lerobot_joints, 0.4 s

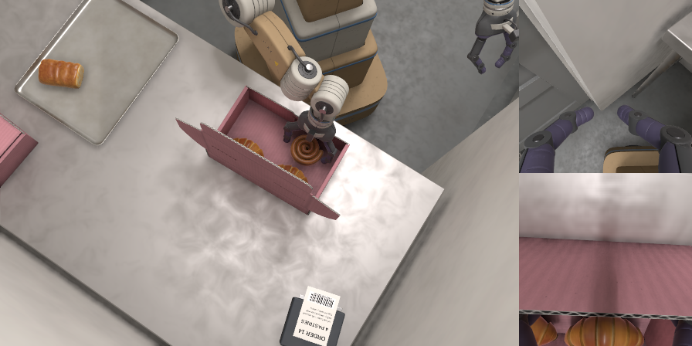R joints 34 7 -27 58 -25 -79 6, 487 -249 20, 18 -21 -96, 76 64 0, 90, tips 0 -55 146, 0 51 146. L joints 10 8 -28 107 29 -82 91, 462 213 129, 55 0 -84, 1 -100 1, 26, tips 0 22 146, 0 -21 146. Torso joints 666. Base. Camera 786 -468 1360, -21 7 -98, 33 94 -1
{"right_j1.pos": 33.6, "right_j2.pos": 6.5, "right_j3.pos": -26.8, "right_j4.pos": 57.7, "right_j5.pos": -25.5, "right_j6.pos": -79.5, "right_j7.pos": 6.0, "right_grip.pos": 71, "right_thumb_x.pos": 0.0, "right_thumb_y.pos": -55.2, "right_thumb_z.pos": 145.6, "right_index_x.pos": 0.0, "right_index_y.pos": 51.1, "right_index_z.pos": 146.3, "left_j1.pos": 10.4, "left_j2.pos": 8.3, "left_j3.pos": -28.0, "left_j4.pos": 106.8, "left_j5.pos": 28.7, "left_j6.pos": -81.7, "left_j7.pos": 91.2, "left_grip.pos": 20, "left_thumb_x.pos": 0.0, "left_thumb_y.pos": 21.5, "left_thumb_z.pos": 146.1, "left_index_x.pos": 0.0, "left_index_y.pos": -20.8, "left_index_z.pos": 146.2, "t1.pos": 666.5, "forward.pos": 0.0, "left.pos": 0.0, "turn_left.pos": 0.0}

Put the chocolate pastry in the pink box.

{"right_j1.pos": 33.0, "right_j2.pos": 6.5, "right_j3.pos": -25.1, "right_j4.pos": 60.5, "right_j5.pos": -26.7, "right_j6.pos": -81.9, "right_j7.pos": 6.0, "right_grip.pos": 72, "right_thumb_x.pos": 0.0, "right_thumb_y.pos": -54.0, "right_thumb_z.pos": 145.6, "right_index_x.pos": 0.0, "right_index_y.pos": 53.7, "right_index_z.pos": 146.3, "left_j1.pos": 10.4, "left_j2.pos": 8.3, "left_j3.pos": -28.1, "left_j4.pos": 106.8, "left_j5.pos": 28.7, "left_j6.pos": -81.7, "left_j7.pos": 91.2, "left_grip.pos": 21, "left_thumb_x.pos": 0.0, "left_thumb_y.pos": 21.8, "left_thumb_z.pos": 146.2, "left_index_x.pos": 0.0, "left_index_y.pos": -21.2, "left_index_z.pos": 146.3, "t1.pos": 666.5, "forward.pos": -0.1, "left.pos": 0.0, "turn_left.pos": 0.0}
